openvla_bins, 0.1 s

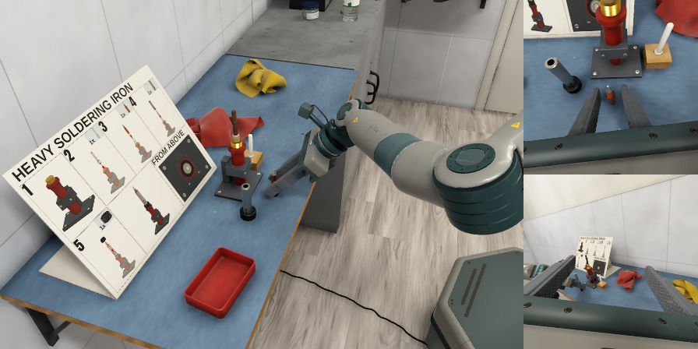R 327 -445 1130, -94 30 -19, -29 -34 89, 128. L 26 23 1054, -63 49 60, 22 -63 75, 38. Camera 721, -4 -77 -64

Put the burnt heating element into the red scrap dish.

128 128 128 128 128 128 255 127 117 118 128 128 128 75
